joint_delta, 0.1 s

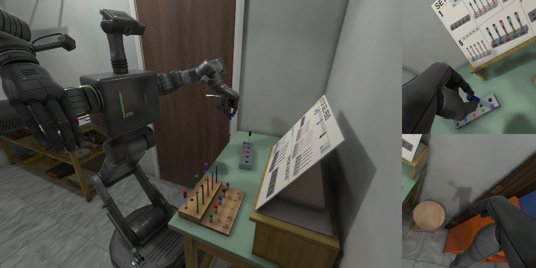R joints 107 80 -61 118 -90 98 -143, 369 -362 436, 0 0 -100, 100 0 0, 96, tips 15 -12 123, 21 106 124, 4 106 125, -13 107 122, -28 104 102. L joints 117 65 -99 135 66 -92 89, 403 262 309, 7 2 -100, -93 -36 -7, 1, tips 15 -35 124, 16 -58 125, 7 -45 62, -10 -43 56, -22 -42 51. Torso joints 296. Base. Camera 797 -464 589, -56 72 -42, 79 61 -2

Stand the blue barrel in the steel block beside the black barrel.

R499501499501499499500500 L474611505481467550384499t502489496i501510497m500500500r500500500l500500500 T501 B500500500
